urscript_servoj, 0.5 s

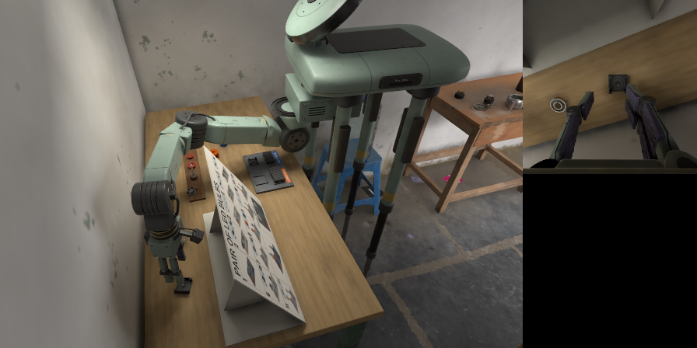R joints -9 108 -85 74 -74 100 -80, 617 439 952, 0 -1 -100, 24 97 -1, 52. Torso joints 599. Base. Camera 462 938 1657, -10 -75 -65, -99 16 -3
servoj([-0.1636, 1.8794, -1.4831, 1.2968, -1.2913, 1.7395, -1.4006])
rq_move(144)
set_torso([0.599])
set_base([0.000, 0.000, 0.0000])

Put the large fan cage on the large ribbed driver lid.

servoj([-0.2077, 1.8628, -1.5000, 1.2697, -1.3138, 1.7185, -1.4243])
set_base([0.000, 0.000, -0.0001])
